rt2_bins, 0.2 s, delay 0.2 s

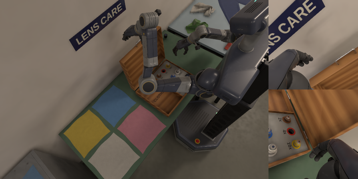R 406 -94 130, 2 -3 -100, 79 62 0, 48, tips 15 16 124, 24 78 126, 6 79 126, -10 40 66, -21 39 59. L 519 244 486, 0 0 -100, -100 0 0, 96, tips 15 12 123, 21 -106 124, 4 -106 125, -13 -107 122, -28 -104 102. Base. Camera -4 732 1224, 39 -29 -87, -74 -66 -11

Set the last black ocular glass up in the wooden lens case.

0 151 109 128 130 130 122 128 128 128 128 128 128 128 128 128 128 128 128 128 128 128 128 128 128 128 128 128 128 0 128 128 128 128 128 128 128 128 128 128 128 128 128 128 128 128 128 128
